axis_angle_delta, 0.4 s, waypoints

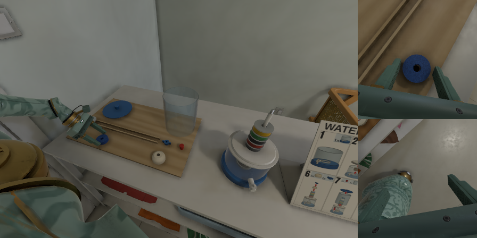R 296 -386 736, 0 0 -100, -13 -99 0, 110. L 294 611 813, 33 -45 -83, -80 -60 0, 61. Base. Head 36 42. Camera 150 49 1337, 60 44 -67, 59 -81 0

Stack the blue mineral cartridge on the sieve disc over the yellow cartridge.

right position: 0.0 0.0 0.0
left position: 0.2 -0.2 -0.5; rotation: 0.85 0.29 0.45 0.1
head: -0.1 0.0
